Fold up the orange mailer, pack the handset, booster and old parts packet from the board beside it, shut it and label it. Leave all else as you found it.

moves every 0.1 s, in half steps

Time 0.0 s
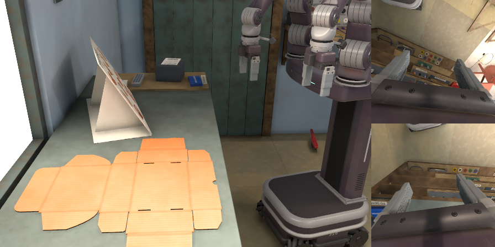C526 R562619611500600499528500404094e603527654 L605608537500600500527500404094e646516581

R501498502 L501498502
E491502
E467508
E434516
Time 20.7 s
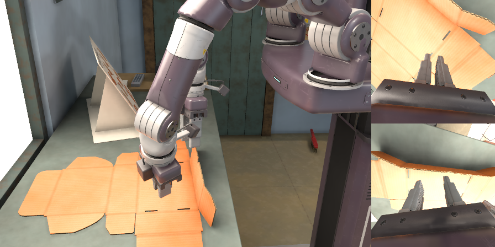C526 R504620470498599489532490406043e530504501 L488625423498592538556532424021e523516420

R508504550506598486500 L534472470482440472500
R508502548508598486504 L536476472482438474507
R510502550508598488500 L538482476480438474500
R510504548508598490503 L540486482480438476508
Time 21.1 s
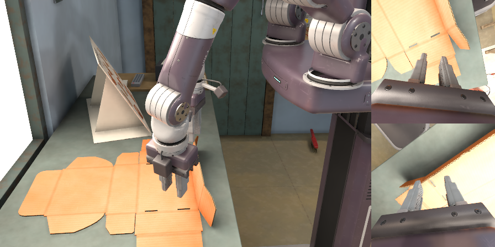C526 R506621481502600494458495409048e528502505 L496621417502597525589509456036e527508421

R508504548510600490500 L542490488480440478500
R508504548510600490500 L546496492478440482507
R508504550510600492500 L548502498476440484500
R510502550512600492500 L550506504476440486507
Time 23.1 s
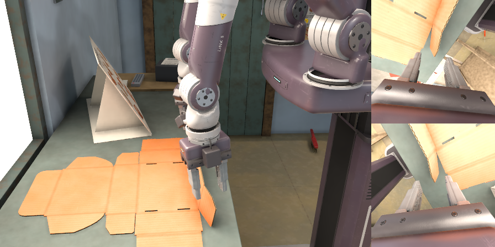C526 R508624499510600501402510519051e523502512 L514623417510599501594490533048e530500427

R504538514500502500475 L518538506498492500475
R504548512 L514548506498494500500
R506546506500500500474 L508546504500498502475
R506528502 L506528502
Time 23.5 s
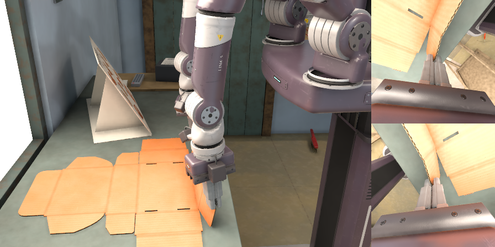C526 R509632501511599501402510519006e519509511 L517632418511599501593490536005e526508425

hold
hold
R496512502500494498500 L496510498500506496500
R480508502496466496500 L480508496502534496500
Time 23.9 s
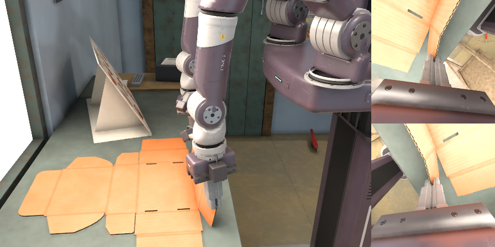C526 R509632501508600501402508518005e519509511 L517632418509600501593491535004e526508425

R464506502492436496500 L464506494506564498500
R460506498490422496500 L460506498510578498500
R468508492492418494500 L468508504510582496500
R482508488492418494500 L480508514510584496500
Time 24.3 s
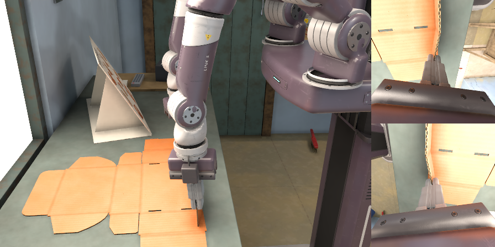C526 R500632500509600501407509465002e517511513 L508631417510600501598491483002e524509426

R490506484490418496500 L488506524508584500500
R500504484490418498500 L496504532508582500500
R506504482490416498500 L502504542510582500500
R510504482490416498500 L508502554510584498500
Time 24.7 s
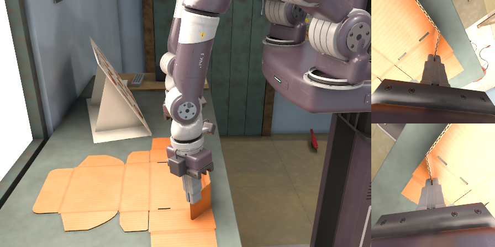C526 R499632496509600501450506414002e517512511 L505632424509600500564494424002e522509430

R516502486490418498500 L512502562510584498500
R520502490492418498500 L516502568510580500500
R522502492492418500500 L516500572510580502500
R524502494490418506500 L516500574508580506500
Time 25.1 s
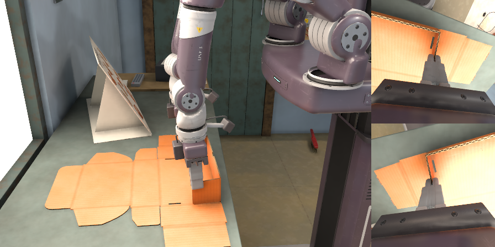C526 R502632493508600501510500400002e519512509 L508632438508600500507500400002e520508440

R522502494488420512500 L512500572510578512500
R520504494486422512500e506488492 L514502564512576514500
R520506492484426512500 L512504556512572514500
R522508490482426512500 L512506550516570514500
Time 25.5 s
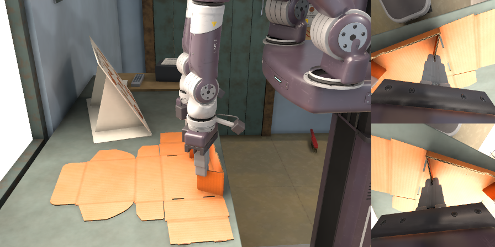C526 R505632490502600495555495417002e522509507 L511631450502600504458504409002e524506449

R528506488480422510500 L514506546520572514500
R534504486480418508500 L524504540522578514500
R540506486478416504500 L528504534522580510500
R532506490484436500500 L522506522518560506500
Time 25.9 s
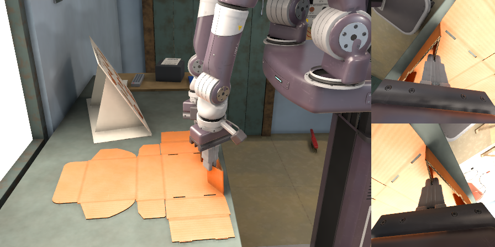C526 R512632486501598483592492462002e530511512 L516632458499599516416508447002e539510450

R516506500492472498500 L508506510512526502500
R506506504494492498500
R506506504 L500506504
R506506504496498498500
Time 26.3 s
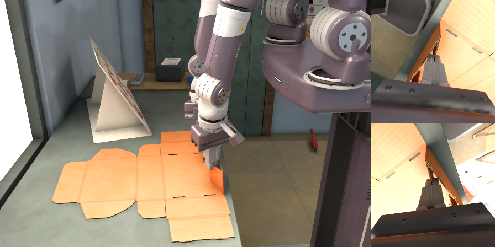C526 R513632486503598481596492473002e532512513 L517632459501598519410509457002e541511450

hold
hold
R494506510502522496500 L490506496498476498500
R476506520512558494500 L474504484490440496500
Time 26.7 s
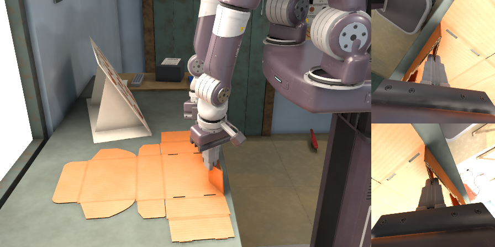C526 R512632486502598481592490463002e531512513 L515632458499598519416509446002e540511450

R464504530520582494500 L466504472484420492500
R468504538524586492500 L472502464480418486500
R474504540522582488500 L480504462482420486500
R484506544520580486500 L488504462484422484500
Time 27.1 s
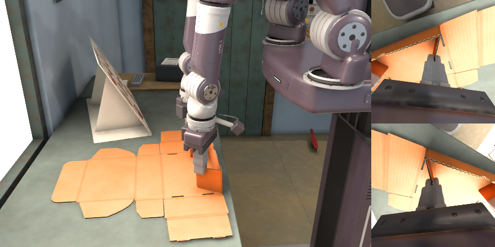C526 R505632492501600494553494416002e522509508 L509632451500600506464505407002e528507449

R490504546518580486540 L494502460486422484540
R494476548514564488540 L498474460490436488540
R494436546508542492540 L502436458494458492540
R488436562502526498540 L498436438498472498540
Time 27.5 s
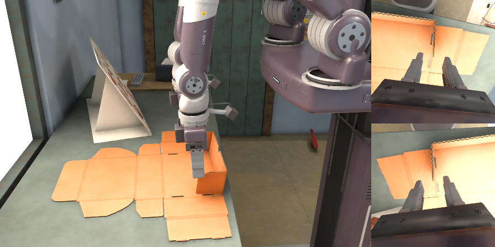C526 R502626501507600500516498401042e520504514 L508625443507600502502502400042e523501445

R480470590498518504540 L494470410502482502540
R474512598496510506522 L490514400504490506540
R478548590496504506500 L490548406502496508540
R484572574496500506500 L496570424500500506540
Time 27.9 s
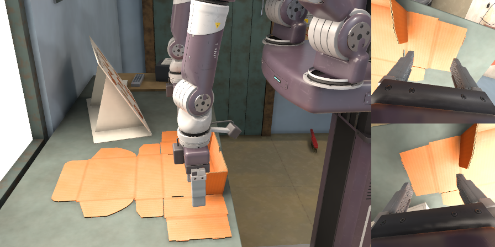C526 R497630522503600495507495400094e514504529 L506629421502600505511505401086e525504428

R494580556498498506500 L502580446500504506516
R500568534500498506500 L504568470
R504546516 L504546488498502504500
R504528506 L502528498
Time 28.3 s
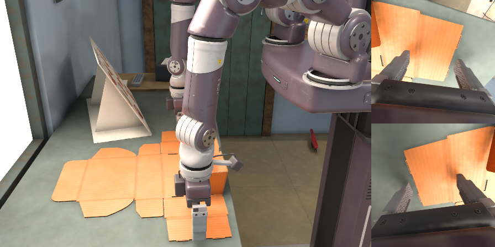C526 R496642528501600495509495401094e510517534 L507642415500600506509506401094e523517420

R502520502 L502518500
R502512500 L502510500
hold
L500500502
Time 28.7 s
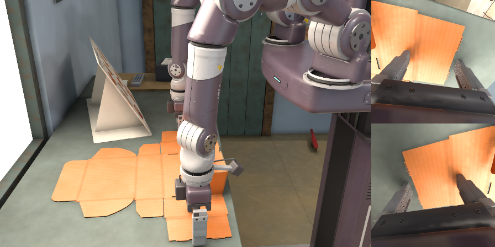C526 R496645528500600496509496400094e509520534 L507645415500600505509505401094e522520420

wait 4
L502498500
hold
hold
L500500500
L500504500
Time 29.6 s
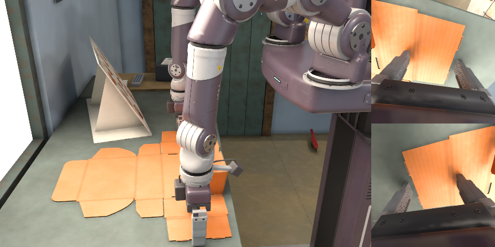C526 R496645528500600496509496400094e509520534 L506645415499600505509505401094e522520420

hold
L502502502
hold
hold
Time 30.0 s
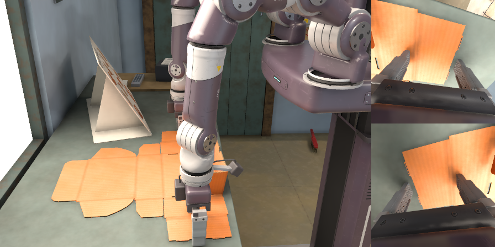C526 R496645528500600496509496400094e509520534 L506645415499600504509504400094e522520420

R502502490 L506500512
R502504482 L508498520502498500500
R502504484498498498500 L506498516
R498502488496498498500 L502496506
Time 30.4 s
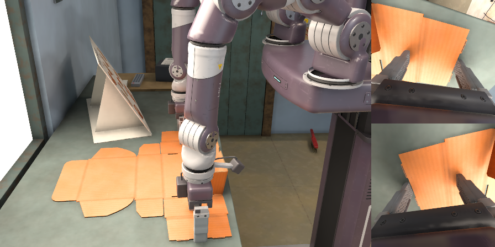C526 R497645526500600497509497400094e509520531 L507645417499600505510505401094e522520422

R498496492 L500492504
R498488492 L500484506
R496474490 L502474510
R498464486 L502466514
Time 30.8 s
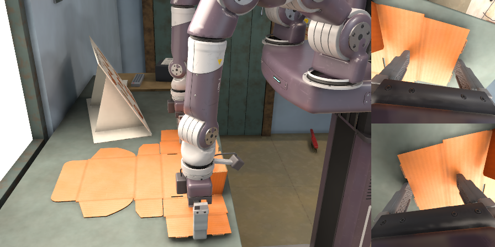C526 R496643525500600496510496401094e509517531 L507642417499600504510504401094e523517422

R500460480 L504462522
R500458476 L502460526
R500462470 L500466530
R498472470 L500476528
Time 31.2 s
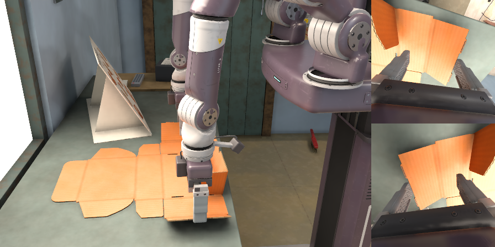C526 R497634522500600497509497400094e511509528 L507633421499600503510503401094e524509426

R496498490 L502500508
R494524514 L504526482
R492536524 L502540470
R492538526 L502542472
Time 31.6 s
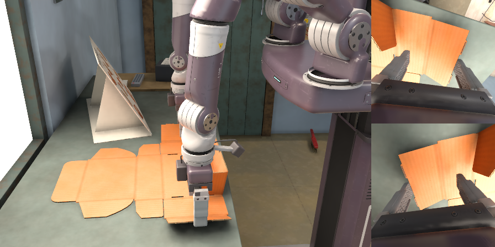C526 R497637524500600496510496401094e510513530 L507636420499600504509504401094e524513424

R496534522 L504536480
R500526514 L504526488
R502514498 L502514504
R504498484 L500498520
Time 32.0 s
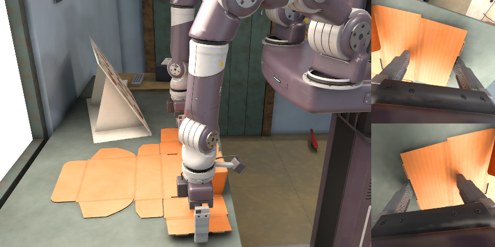C526 R496644527501600495510495401094e509519533 L508643416500600506510506401094e523519421

R504466474 L498464528
R504434468 L498434532
R504424460 L500426544
R502428456 L498430544
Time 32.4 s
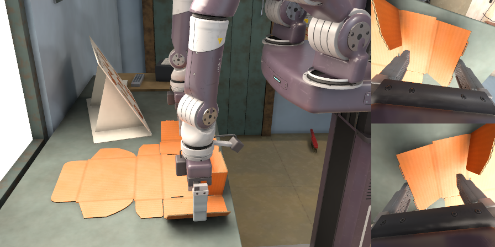C526 R497635521500600496509496401094e512508528 L507634422499600504510504401094e525508427

R502434452 L496434548
R504440446 L496440556
R504450438 L496450562
R506460434 L496460568
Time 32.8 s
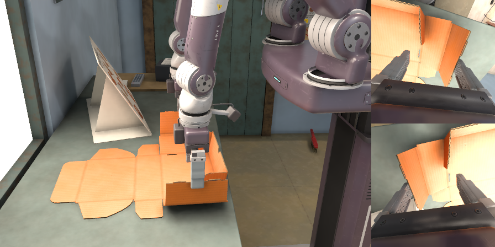C526 R498620508500600495509495401094e520498521 L506619434499600504510505401094e528496438

R506472430 L494472572
R506482432 L494482570
R506492458 L496490546
R502498486
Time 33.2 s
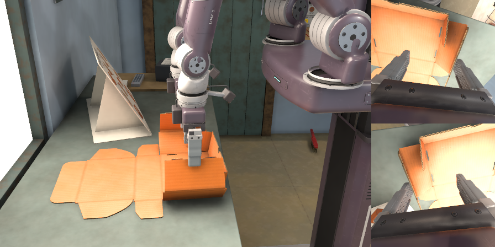C526 R499616495501600496510496401094e525496514 L505615447499600504510504401094e529493447

hold
L502500502
R500498508 L502498494
R498488544 L504492456
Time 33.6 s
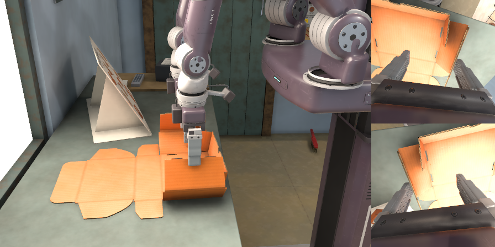C526 R499616496501600495509495401094e524496515 L505615447500600505510505401094e529493447

R494476580 L506482420502500500500
R496472576 L508476426
R492476550 L498478452
R450494518500502502500 L452496476498502502500
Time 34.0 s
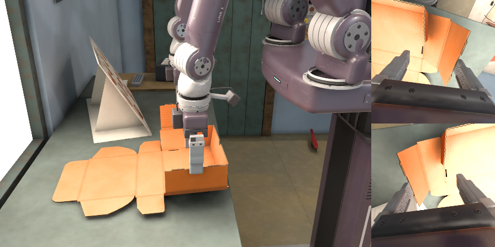C526 R497611510500600494510494401094e524491525 L505611432499600506510506401094e533490437

R406518494500504502500 L406516492
R392536484502504502500 L390532500498502502500
R402546482 L402546502
R440568484500500504500 L436568508500500504500
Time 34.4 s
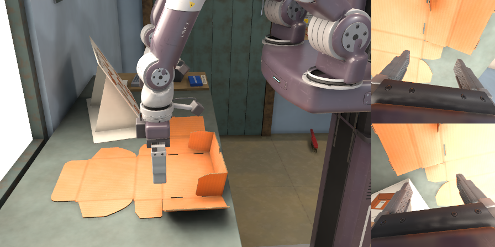C526 R476618507500600495507495400094e514504524 L483618431499600505508505400094e522503438

R474588484498498506500 L470586512500498506500
R492596486498496506500 L490596514
R500592490 L500592512500498504500
R504570496 L502570506
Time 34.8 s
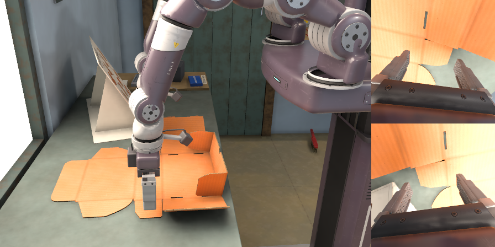C526 R472638504498600495509495401094e507522521 L479638434497600506509506401094e514520438

R504544500 L502542502
R504526502 L504524502
R502516502 L504516502
hold
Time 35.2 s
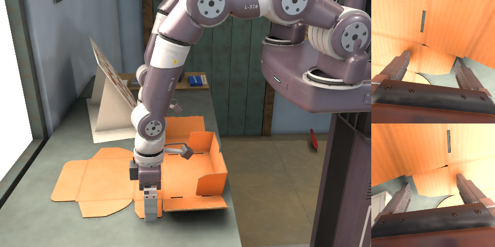C526 R472644504497600495509495401094e506527520 L479644434496600505510506401094e512525438

R502508500
hold
hold
R506504490 L500504512502502500500
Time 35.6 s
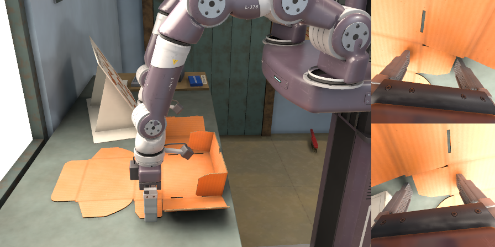C526 R472644504497600496509496400094e506528520 L479645434496600504510505401094e512526438

R508504480498502500500 L500504520
R506502480 L500502518
R504502486 L500500512
R504496492 L500496512
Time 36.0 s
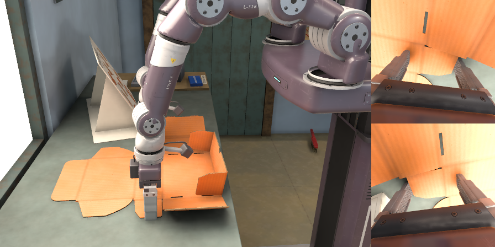C526 R473645502497600497508497400094e507528518 L479645435497600503509504400094e512525439

R504488490496500502500 L500488512504500502500
R502480488 L500480514504500504500
R502474486496500504500 L502474516
R502470482 L502472518504500504500
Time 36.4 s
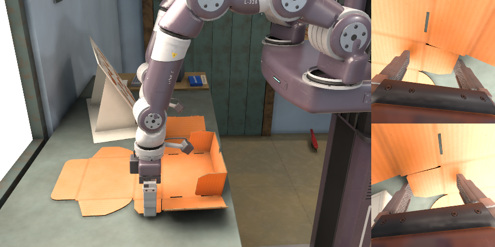C526 R473641501496600497508497400094e508524518 L479641436495600503508503400094e513522440

R502470480494498504500 L500472522
R502474476 L500476524
R502482478494500502500 L500482524506500502500
R500502492494500500500 L502502510
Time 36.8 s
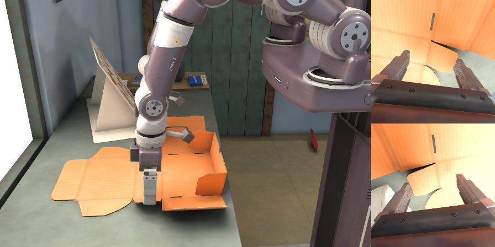C526 R473635499493600497508497400094e510519516 L479635438493600503507503400094e514517442

R500522506494498498500 L502524496506498498500
R500528512494498496500 L502530488506498496500
R500526514496500496500 L502526488
R502524514 L504524490504500498500
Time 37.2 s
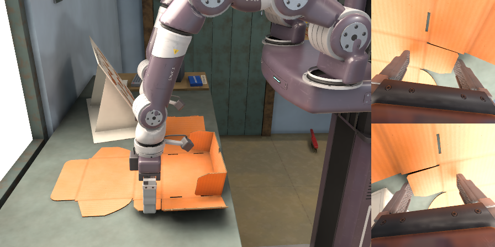C526 R473640501495600495508496400094e508524518 L479640436495600504508505400094e513522439

R504522510498500498500 L504522492502500498500
R504514498 L504514506
R502502484 L502502518
R504476478500500502500 L500476524500500502500
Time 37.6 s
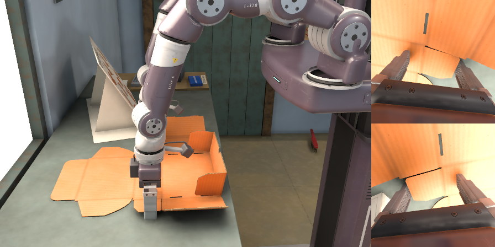C526 R473644501496600495508495400094e507527518 L479644436496600505508506400094e512525439

R504454474498500506500 L500452528500500506500
R504450464498498506500 L498450538500500506500
R504458458496498506491 L498458542502500506491
R504466458494500506500 L498466542504500506500
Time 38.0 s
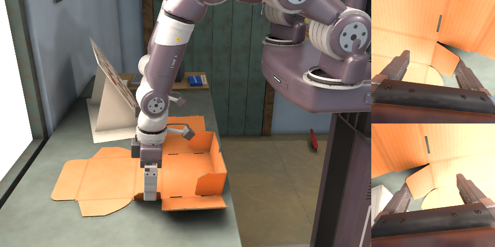C526 R473634495492600495509496400086e511518515 L479634442492600504508505400092e515515444

R506472462494500506460 L498470538506500506460
R504478476488498504500 L500478524512500506460
R504488492482498502460 L502488510516502506460
R502498500482498500463 L500498502516502504464
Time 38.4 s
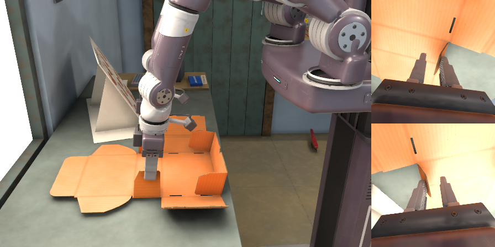C526 R474630489489598486509487401016e513515514 L478630448487598512507513401016e517512445

R500508502486498500484 L500508502514502502484
R502516490484498500500 L498516514516502502500
R502522472480498500500 L498522530520500502500
R504532466482498498500 L498532536518498502500
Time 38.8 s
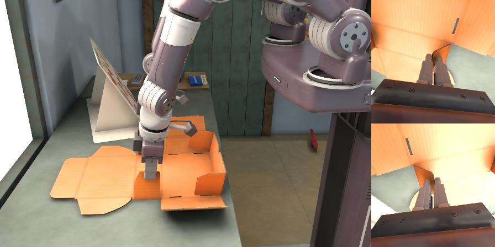C526 R474632488489597478510479403010e512517517 L478632449487597521504521402010e518515442

R506544466486498496500 L500544534516498500500
R506550476488498496500 L502550524514500500500
R506550488490498496500 L504548510
R506544500 L504540496
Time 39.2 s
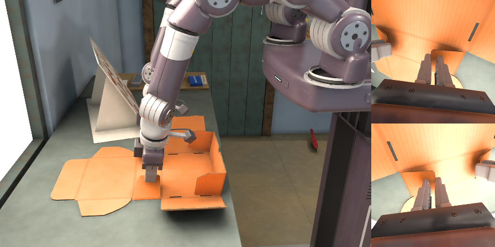C526 R474638482490594468511470405013e510525515 L477639456485594530503531405013e516523443

R504534510 L504532488
R500510504 L502512494
R504498500 L502496502
R504498500 L502496502
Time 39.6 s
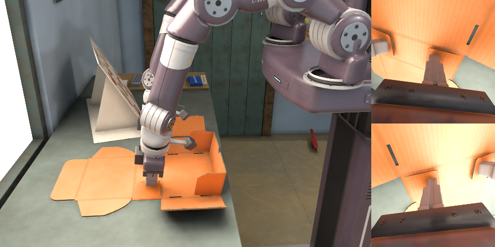C526 R474642482491594468511469406000e510527516 L477642455486594530504531405000e516526442

hold
hold
hold
hold
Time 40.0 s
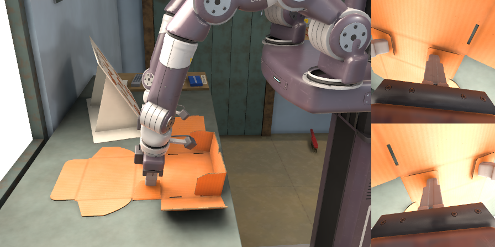C526 R474642482491594468511469406000e510527516 L477642455486594530504531405000e516525442

R500468512504500500500 L504466488496500500500
R498436526508500500500 L506436472492500500500
R498430540510502500500 L508432458492498500500
R506442542510502500500 L506442454490506500530
